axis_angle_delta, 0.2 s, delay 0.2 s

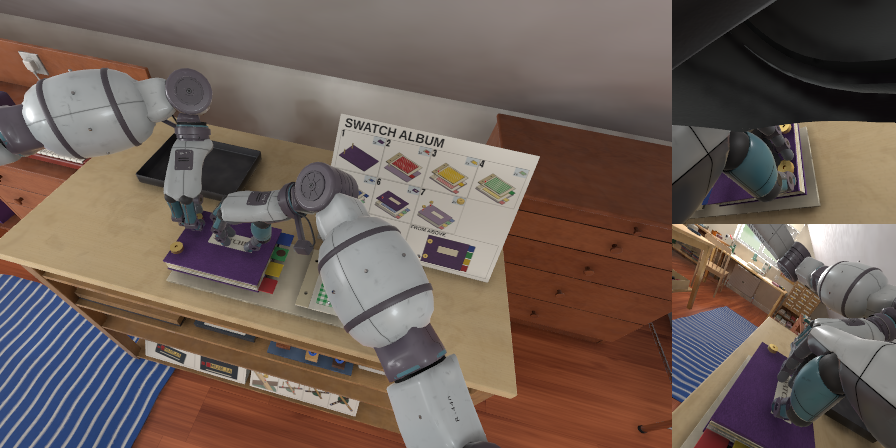R 694 4 99, -5 29 -96, -15 94 29, 26, tips 22 35 153, 30 81 155, 6 82 154. L 718 131 93, 0 0 -100, 91 42 0, 16, tips 22 -38 153, 33 -74 154, 9 -76 154. Base. Camera 369 -301 672, 61 19 -77, 37 -92 7

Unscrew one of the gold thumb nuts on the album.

right position: 0.0 0.0 -0.3; rotation: 0.93 0.36 -0.04 0.2; gripper: 2.9; thumb: 0.0 -0.4 0.0; index: 0.0 0.0 0.0; middle: 0.0 0.0 0.0
left position: -0.1 -0.1 -0.1; rotation: 0.01 0.00 1.00 19.0; gripper: 0.1; thumb: 0.1 -1.1 -0.3; index: -0.1 0.4 0.0; middle: 0.0 0.4 -0.2
base: 0.0 0.0 0.0
